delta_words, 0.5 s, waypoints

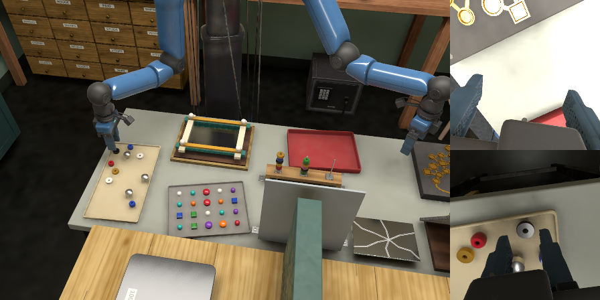R -395 1025 987, 0 100 0, 11 0 99, 34. L 627 941 911, 0 100 0, -71 0 -71, 94. Base. Camera 1078, 0 73 68, 100 0 0

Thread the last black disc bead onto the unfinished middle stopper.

R down 35 near 1 tipaway 0 L right 0
